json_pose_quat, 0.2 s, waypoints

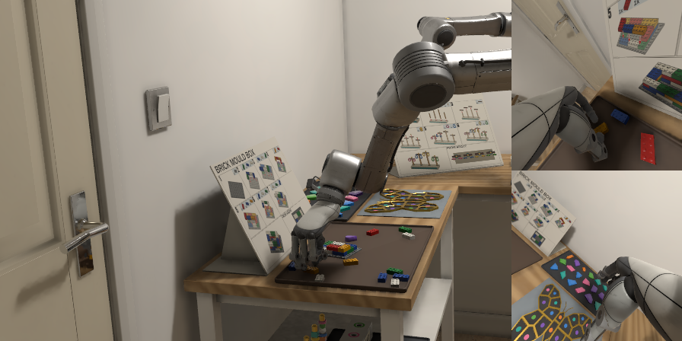R 526 -421 296, 0 0 -100, 100 0 0, 104, tips 9 -10 133, 25 112 135, 7 113 135, -11 113 131. L 720 218 18, 0 0 -100, -50 -87 0, 11, tips 17 -31 122, 18 -70 124, 7 -47 80, -11 -43 71. Camera 469 1637 528, 24 -95 -19, -97 -23 -6
{"right": {"position": [0.526, -0.421, 0.296], "rotation": [0.001, -0.707, -0.707, 0.001], "gripper": 0.104, "thumb": [0.009, -0.010, 0.133], "index": [0.025, 0.112, 0.135], "middle": [0.007, 0.113, 0.135], "ring": [-0.011, 0.113, 0.131]}, "left": {"position": [0.720, 0.218, 0.018], "rotation": [0.001, -0.966, 0.258, 0.003], "gripper": 0.011, "thumb": [0.017, -0.031, 0.122], "index": [0.018, -0.070, 0.124], "middle": [0.007, -0.047, 0.080], "ring": [-0.011, -0.043, 0.071]}}

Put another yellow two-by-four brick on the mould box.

{"right": {"position": [0.526, -0.421, 0.297]}, "left": {"position": [0.719, 0.218, 0.013], "rotation": [0.001, -0.966, 0.258, 0.001]}}
